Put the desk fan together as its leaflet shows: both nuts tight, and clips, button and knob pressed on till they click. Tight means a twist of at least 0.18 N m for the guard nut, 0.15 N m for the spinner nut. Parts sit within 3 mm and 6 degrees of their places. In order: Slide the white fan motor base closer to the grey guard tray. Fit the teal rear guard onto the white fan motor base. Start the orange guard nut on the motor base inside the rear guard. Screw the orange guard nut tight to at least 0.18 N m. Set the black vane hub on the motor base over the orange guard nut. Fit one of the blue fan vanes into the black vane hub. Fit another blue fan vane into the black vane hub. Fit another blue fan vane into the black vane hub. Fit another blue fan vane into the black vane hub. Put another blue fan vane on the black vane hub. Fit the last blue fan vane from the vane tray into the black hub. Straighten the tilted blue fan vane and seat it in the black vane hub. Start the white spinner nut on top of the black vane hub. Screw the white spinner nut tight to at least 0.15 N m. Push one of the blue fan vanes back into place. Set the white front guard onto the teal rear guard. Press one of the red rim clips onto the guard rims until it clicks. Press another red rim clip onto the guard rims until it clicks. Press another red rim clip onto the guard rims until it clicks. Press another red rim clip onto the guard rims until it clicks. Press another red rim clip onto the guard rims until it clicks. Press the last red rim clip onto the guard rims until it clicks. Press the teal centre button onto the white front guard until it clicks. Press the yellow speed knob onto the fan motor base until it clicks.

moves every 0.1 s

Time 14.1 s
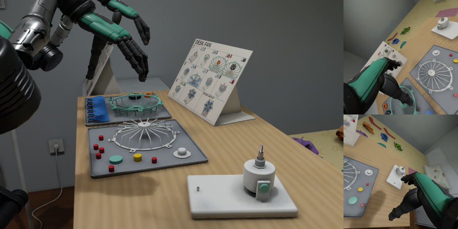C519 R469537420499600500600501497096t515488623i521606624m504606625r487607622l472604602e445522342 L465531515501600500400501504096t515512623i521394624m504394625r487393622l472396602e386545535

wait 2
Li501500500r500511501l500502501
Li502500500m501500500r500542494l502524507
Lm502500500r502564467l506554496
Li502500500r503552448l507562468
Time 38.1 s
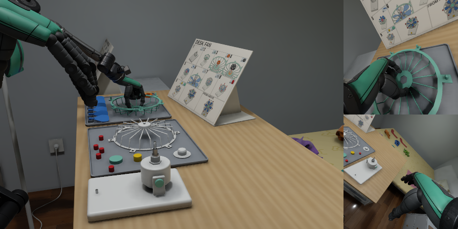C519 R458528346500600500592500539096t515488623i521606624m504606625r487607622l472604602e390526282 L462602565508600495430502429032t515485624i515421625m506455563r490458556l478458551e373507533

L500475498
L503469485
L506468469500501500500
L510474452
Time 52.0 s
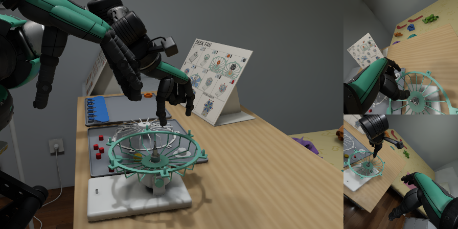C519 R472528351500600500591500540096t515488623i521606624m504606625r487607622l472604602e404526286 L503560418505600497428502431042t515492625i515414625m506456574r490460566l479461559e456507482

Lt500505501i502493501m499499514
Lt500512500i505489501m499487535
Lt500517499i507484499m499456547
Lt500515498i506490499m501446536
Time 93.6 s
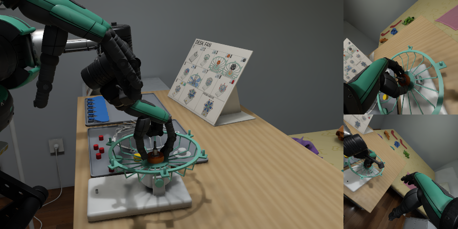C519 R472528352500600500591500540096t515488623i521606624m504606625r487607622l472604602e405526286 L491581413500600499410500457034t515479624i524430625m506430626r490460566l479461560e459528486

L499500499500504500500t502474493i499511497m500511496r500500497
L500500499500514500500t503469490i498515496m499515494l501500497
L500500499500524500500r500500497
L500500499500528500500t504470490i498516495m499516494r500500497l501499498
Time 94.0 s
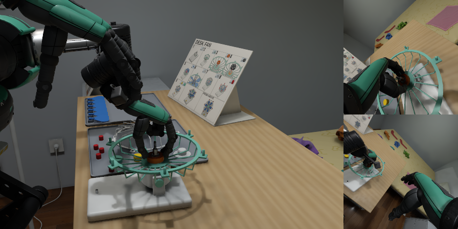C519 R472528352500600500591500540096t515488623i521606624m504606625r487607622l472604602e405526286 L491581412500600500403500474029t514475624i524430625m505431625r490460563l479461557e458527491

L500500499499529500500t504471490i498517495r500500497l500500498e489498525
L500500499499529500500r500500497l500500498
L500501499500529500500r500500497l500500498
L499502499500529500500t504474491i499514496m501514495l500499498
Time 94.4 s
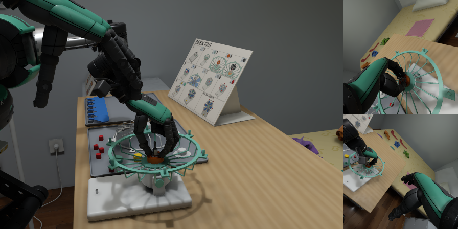C519 R472528352500600500591500540096t515488623i521606624m504606625r487607622l472604602e404526286 L491580412500600500401500515020t513469623i523437624m505433625r491460559l479460554e454527501

L499504499500529500500
L499504500499529501500t505475491m500514494r499499498l500499498e488502520
L499504499499529501500e490501516
L499504499500529501500
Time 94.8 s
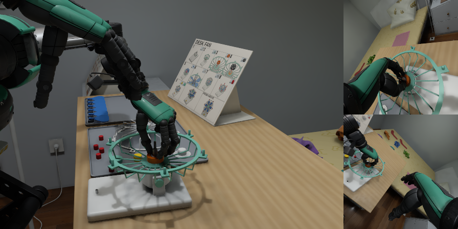C519 R472528352500600500591500540096t515488623i521606624m504606625r487607622l472604602e404526286 L491580412500600499416500554019t513469623i524437624m505434625r490459557l478459552e449528508

L499504499500529501500i498510497r500498499l500499499
L499504499500529501500
L498504500500529501500
L498504500500529501500
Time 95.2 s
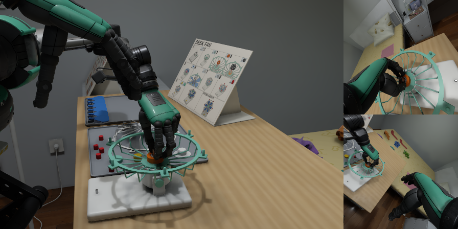C519 R472528352500600500591500540096t515488623i521606624m504606625r487607622l472604602e405526286 L491580412500600500445500584019t514469623i524437624m505434625r490458556l478458551e448529511

L498504500500529501500e502507497
L498504500500529501500e504507494
L498504500500529501500e506510491
L499504500500529501500e508511488
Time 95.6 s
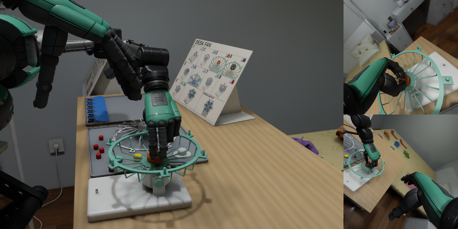C519 R472528351500600500592500540096t515488623i521606624m504606625r487607622l472604602e404526286 L491580412500600499483501599019t514469623i524436624m505434625r490458556l478458551e449532509

L499504500500530501500e510511485
L498504500500530501500e511510483
L498504500501529501500e511508481
L498504500501529501500e511506479
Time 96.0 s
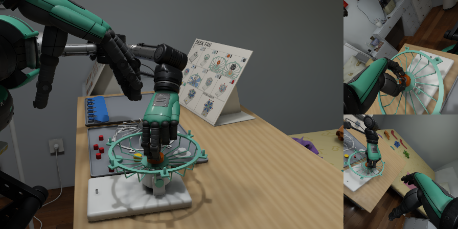C519 R472528351500600500591500540096t515488623i521606624m504606625r487607622l472604602e405526286 L491580412500600499519501598019t514469623i524436624m505434625r490458556l478458551e453536502

L499504501500530501500e511505477
L499504501500530501500
L499504501501529501500
L499504501501529501500
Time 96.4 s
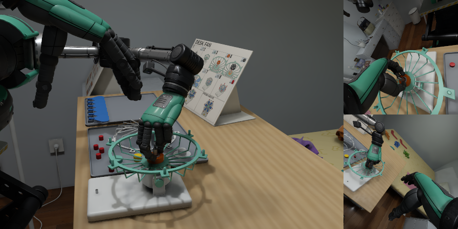C519 R472528351500600500591500540096t515488623i521606624m504606625r487607622l472604602e404526286 L491580412500600499558500582019t514469623i524436624m505434625r490458556l478458551e457537492

L499504501501530501500
L499504501501530501500
L499504501501527500500e507497474
L499504501501520500500e504496481
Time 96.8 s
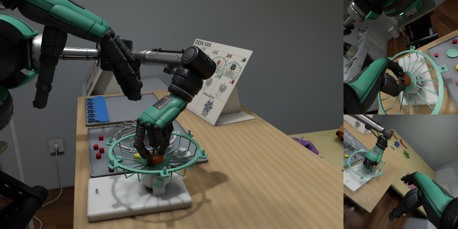C519 R472528351500600500591500540096t515488623i521606624m504606625r487607622l472604602e404526286 L491580412500600500588500548019t515469623i524436624m505434625r490458556l478458551e460536481

L499504501501513501500e503498487
L500504501501510501500
L500504501501510501500
L499504501501510500500
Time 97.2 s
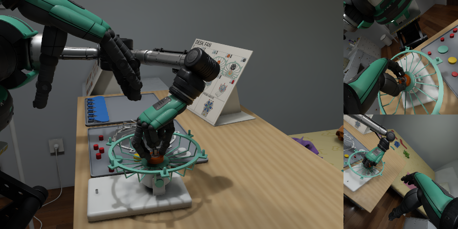C519 R472528351500600500591500540096t515488623i521606624m504606625r487607622l472604602e405526286 L491580412500600500595500532019t515469623i524436624m505434625r490458556l478458551e461535476

L499504501501509500500t503477492m501513495
Lt502488496i499503499m501506497r500501502l501501502
Lt501504500i500492501m501495500r500502506l501503504
Lt500514501i500487501m501489500l501502507
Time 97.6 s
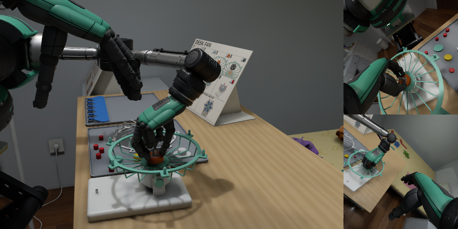C519 R472528351500600500591500540096t515488623i521606624m504606625r487607622l472604602e405526286 L491580412501600500597499524020t515470623i524436624m505433624r490459558l479459553e461535474

Lt500516501i500485501m501488501
Lt500518502i500485501r500500502l500500504
L501504502t500518501i500496500m501497500r500500502
L501501501500500501500t500506500r500500502
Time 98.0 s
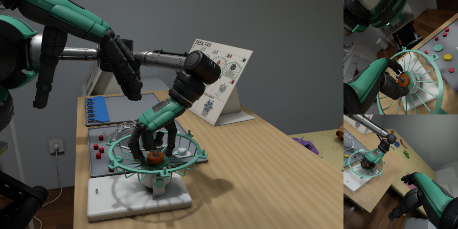C519 R472528351500600500591500540096t515488623i521606624m504606625r487607622l472604602e405526286 L491581412500600501597499524051t515487624i524420625m506422625r490460563l479460559e461536474

L500500501500494500500t500498500i500502500r500500502
L499499500500475500500i500502500r500500502
L499500500500457500500t500496500r500500502e491504541
L499500501500448500500
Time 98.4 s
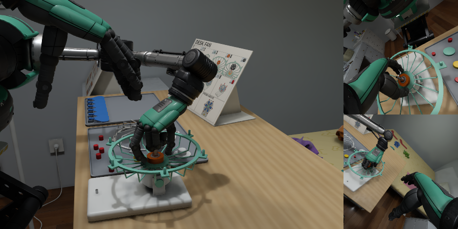C519 R472528351500600501591500540096t515488623i521606624m504606625r487607622l472604602e405526286 L491582412500600501584499554048t515485624i524422625m507422625r490460565l479460559e460537483

L499499501500446500500e483500551
L499499500500446500500
L499499500499446500500
L499499500499446500500e479488537
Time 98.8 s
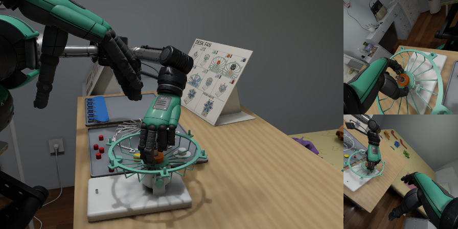C519 R472528351500600500591500540096t515488623i521606624m504606625r487607622l472604602e405526286 L491582412500600501524499597047t515484624i524422625m507422625r490460566l479460559e453536502

L499499500499447500500
L499499499499450499500
L499500499500453499500
L500500499500453499500e499494501
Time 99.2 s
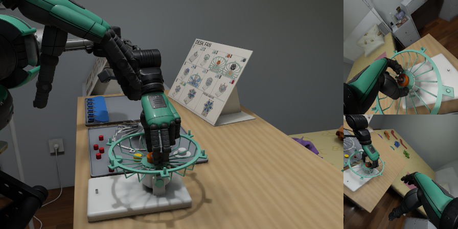C519 R472528352500600500591500540096t515488623i521606624m504606625r487607622l472604602e404526286 L491581412499600500461500592047t515484624i524422625m507422625r490460566l479460559e448530511

L500500500500452499500
L500499500500450499500
L501498500500448499500
L500499499500447499500
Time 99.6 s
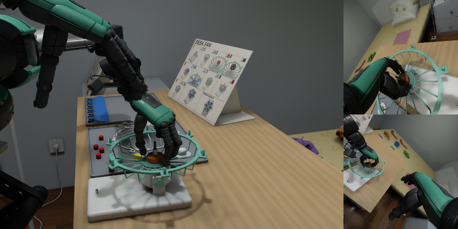C519 R472528352500600500591500540096t515488623i521606624m504606625r487607622l472604602e404526286 L491581412499600499411499546047t515484624i524422625m507422625r490460566l479460559e451529506

L500500499501446499500i500501500m500501500e522494458
L501500499501446500500t500495500i500505500m500505500e521491453
L500499500502447500500e518492450
L499499500502462500500i500505500m500504500e512494463
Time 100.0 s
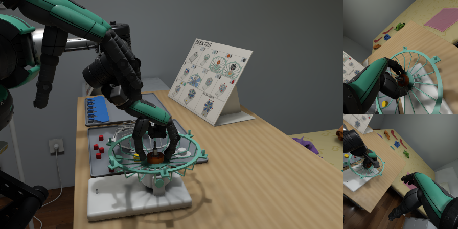C519 R472528351500600500591500540096t515488623i521606624m504606625r487607622l472604602e404526286 L491582412499600498407499463040t515481624i524426625m507426625r490460566l479460559e459527488

L499499500502482499500t500496500i500505500m500504500
Li500505500m500504500
Lt500496500i500505500m500504500
Lt500501500i500499500m500505500
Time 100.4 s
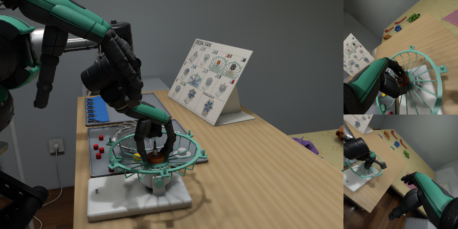C519 R472528352500600500591500540096t515488623i521606624m504606625r487607622l472604602e405526286 L491582412501600500414500449034t516479624i524431626m507430625r490460566l479460559e460526483

Lt500492499i499504499m499503499
Lt501480495i499509497m499508497r500500497l500500498
L499500499t502473492i498513496m499511495
Lt501479494i499511497m500509496r500500497l501500497
Lt501479494i498512497m500510496r500500497
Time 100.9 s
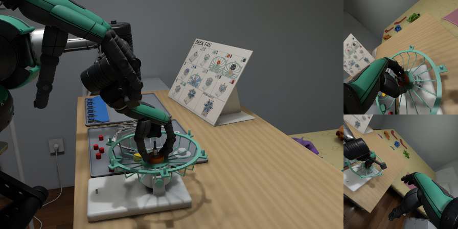C519 R472528351500600500591500540096t515488623i521606624m504606625r487607622l472604602e405526286 L491582412500600500414500449030t516476624i524432625m506430625r490460563l479460557e460526483

Lt501479494r500500497l501499498
Lt501478494m500511497r500500497l500500498
L499499500500503501500t501477494i499513497r500500497l500500498
L499499501500514501500t501477493m500512496l500500498
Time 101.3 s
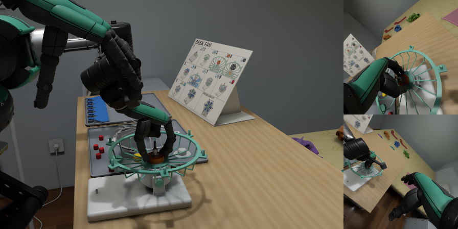C519 R472528351500600500591500540096t515488623i521606624m504606625r487607622l472604602e405526286 L491582412500600500413500450030t516476624i524431625m506430625r490460560l479460554e460526483

L499499501499523500500t501476493r500499497l500499498
L499499501499528500500t501475492i498514496m499513495l500499498
L500499501500529500500t501472491i497515496m499515495e490496526
L500499501500529500500t502471490i497516495m499515494r499499499l500499499
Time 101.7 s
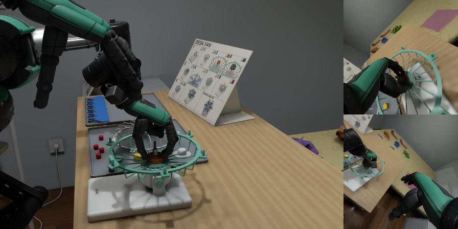C519 R472528351500600500591500540096t515488623i521606624m504606625r487607622l472604602e405526286 L491582412499600499401499485030t516476624i524432625m506430625r490459557l479459552e457525493

L499499501499529500500l500499499
L499499501499529500500r499499499
L500499501500528500500r500498499e488499523
L500499501500528499500
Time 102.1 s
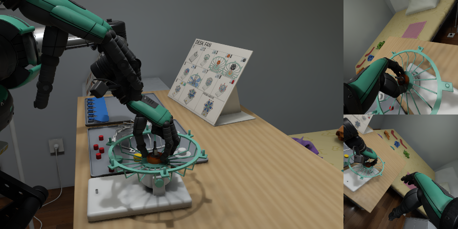C519 R472528351500600500591500540096t515488623i521606624m504606625r487607622l472604602e404526286 L491581412499600499402499520030t516476624i524432625m506431625r490458556l478458551e453526503

L500499501499529499500
L500499501499529500500
L500499501499529500500
L500499500499528500500
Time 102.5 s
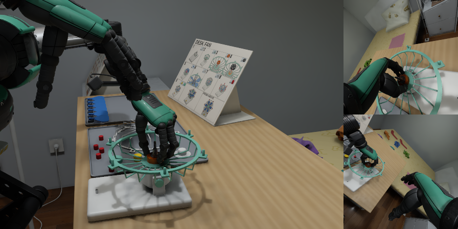C519 R472528351500600500591500540096t515488623i521606624m504606625r487607622l472604602e404526286 L491581412499600499421500562029t516476624i524432625m506431625r490457556l478458551e449527509

L500499500499528500500e495501507
L500499500500529500500
L500499500500529500500
L500499500499529500500
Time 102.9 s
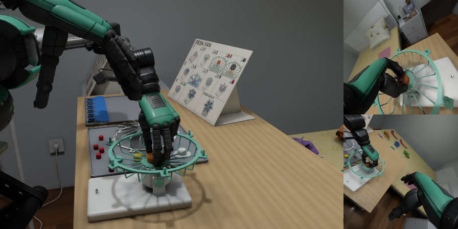C519 R472528352500600500591500540096t515488623i521606624m504606625r487607622l472604602e405526286 L491581412499600500452499588029t516476624i524432625m506431625r490457556l478458551e448528511

L500499500499529500500
L500500500499528500500
L500500500499528500500t501471490
L500499500499529500500e508507488
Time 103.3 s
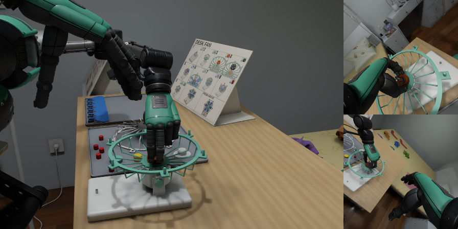C519 R472528352500600500591500540096t515488623i521606624m504606625r487607622l472604602e405526286 L491581412499600500486500599029t516476624i524432625m506431625r490457556l478458551e449533508

L500499500500529500500
L500499499500529499500
L500500499500529499500
L500500499500529500500
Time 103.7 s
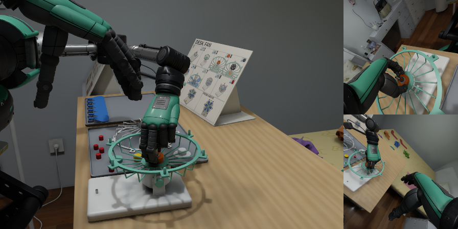C519 R472528352500600500591500540096t515488623i521606624m504606625r487607622l472604602e405526286 L491581413500600500531500595029t515476624i524432625m506431625r490457556l478458551e453536501

L500499499500528500500
L500499499500528500500e511500475
L500499499500529500500
L500499499500529500500
